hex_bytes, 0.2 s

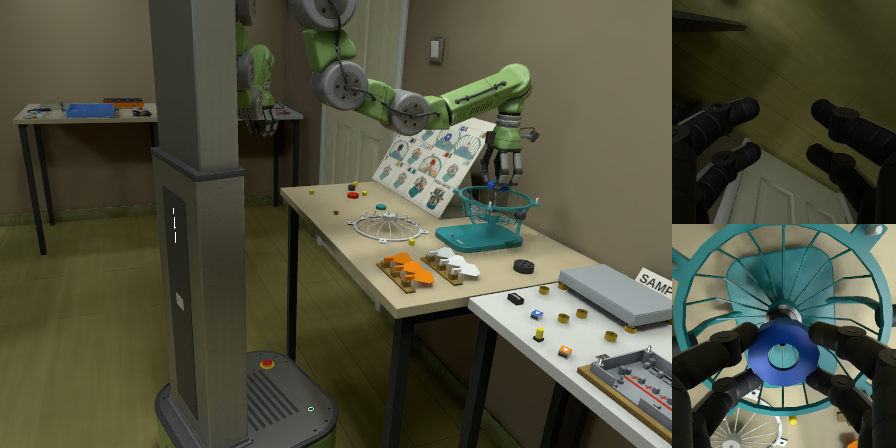R 443 356 1287, 0 100 0, 23 0 -97, 32, tips 19 -24 146, 18 25 146, -18 23 146, -18 -25 146. L -252 361 1840, 0 100 0, -84 0 55, 35, tips 18 26 147, 18 -25 147, -18 -25 147, -18 25 147. Base. Camera 516, 2 36 93, 100 -5 0

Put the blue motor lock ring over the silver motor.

8017FA92F800800800DC3800800800800800800800800800800800800800800800800800800B91800800800800800800800800800800800800800800800
